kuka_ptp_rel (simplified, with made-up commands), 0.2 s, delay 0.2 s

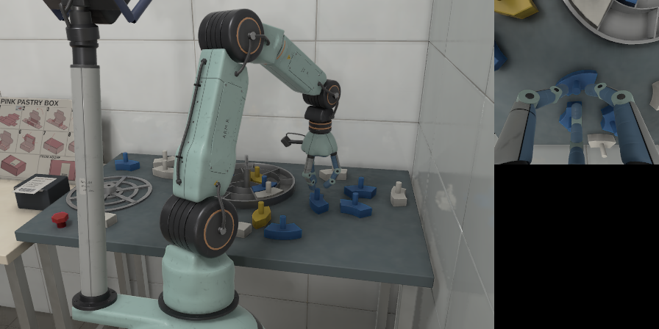R joints 29 7 108 7 55 -4, 365 -200 76, 0 0 -100, 87 -48 0, 31, tips 0 -23 146, 20 12 147, -20 12 147. Torso joints 153. Base. Camera -802 -294 600, 90 23 -37, 23 -97 -2

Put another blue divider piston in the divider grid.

PTP_REL {A1 -0.12, A2 0.87, A3 0.61, A4 0.11, A5 -1.48, A6 -0.09}
GRIP(13.5)
SET_thumb({thumb_x 0.0, thumb_y 4.2, thumb_z 0.0})
SET_index({index_x -3.7, index_y -2.2, index_z 0.1})
SET_middle({middle_x 2.9, middle_y -2.5, middle_z 0.1})
